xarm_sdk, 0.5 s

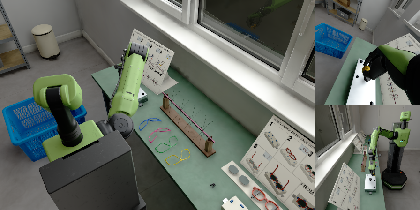R 623 -452 165, 2 10 -99, 98 -20 0, 15, tips 15 32 124, 24 61 125, 6 62 125, -10 43 56. Base. Camera -570 52 1151, 61 -38 -69, -55 -83 -3
arm.set_servo_cartesian([623.4, -451.8, 164.8, -179.8, -5.9, 78.2])
arm.set_gripper_position(129)
arm.move_thumb(14.6, 31.9, 124.3)
arm.move_index(24.4, 60.9, 125.1)
arm.move_middle(5.7, 62.1, 125.4)
arm.move_ring(-9.9, 43.1, 56.0)
base.move(0.0, 0.0, 0.0)

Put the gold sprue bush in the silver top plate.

arm.set_servo_cartesian([624.0, -451.7, 109.3, -179.9, -6.1, 78.4])
arm.set_gripper_position(3)
arm.move_thumb(18.5, 53.9, 116.3)
arm.move_index(21.9, 48.6, 120.4)
arm.move_middle(5.6, 52.0, 120.6)
arm.move_ring(-9.9, 42.7, 56.0)
